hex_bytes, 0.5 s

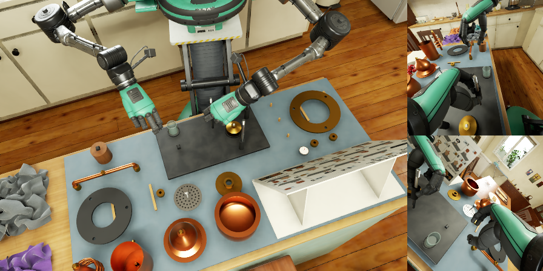R -203 755 504, 7 99 -12, 55 -14 -82, 30, tips 15 24 124, 23 70 125, 6 70 125, -10 40 66, -21 39 60. L -23 806 572, -30 88 37, 79 2 61, 10, tips 13 -34 124, 24 -60 125, 7 -58 125, -10 -43 56, -22 -41 51. Base. Camera 929, -6 85 52, 100 7 0

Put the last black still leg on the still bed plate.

800800800800800800AF48008008008008008008008008008008008008008008006A180BA727FF809803FFF80E7FD7FA8008008007F980D7F3800800800800800800800800800
